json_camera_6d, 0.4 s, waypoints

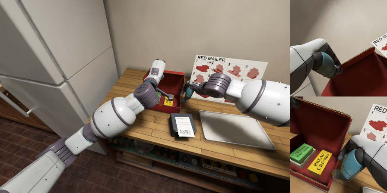R 235 7 707, -31 63 71, 19 -69 70, 23, tips 24 27 153, 22 87 154, 9 54 92. L 87 -147 647, 20 -15 97, -14 97 18, 0, tips 22 -49 153, 25 -67 155, 9 -56 79. Base. Head -2 44. Camera 593, 0 -72 -70
{"right": {"position": [0.235, 0.007, 0.707], "rotation": [-0.929, -0.357, -0.096, 0.194, -0.691, 0.696], "gripper": 0.023, "thumb": [0.024, 0.027, 0.153], "index": [0.022, 0.087, 0.154], "middle": [0.009, 0.054, 0.092]}, "left": {"position": [0.087, -0.147, 0.647], "rotation": [0.969, 0.174, -0.173, -0.142, 0.973, 0.182], "gripper": 0.000, "thumb": [0.022, -0.049, 0.153], "index": [0.025, -0.067, 0.155], "middle": [0.009, -0.056, 0.079]}, "base": [0.000, 0.000, 0.000], "head": [-0.029, 0.776]}

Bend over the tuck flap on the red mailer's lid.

{"right": {"position": [0.233, 0.019, 0.723], "rotation": [-0.932, -0.352, -0.090, 0.197, -0.697, 0.689], "gripper": 0.025, "thumb": [0.022, 0.026, 0.153], "index": [0.021, 0.089, 0.155], "middle": [0.009, 0.054, 0.092]}, "left": {"position": [0.080, -0.152, 0.614], "rotation": [0.967, 0.175, -0.184, -0.168, 0.984, 0.054], "gripper": 0.000, "thumb": [0.021, -0.050, 0.153], "index": [0.024, -0.067, 0.155], "middle": [0.009, -0.056, 0.078]}, "base": [0.000, 0.000, 0.000], "head": [-0.028, 0.776]}
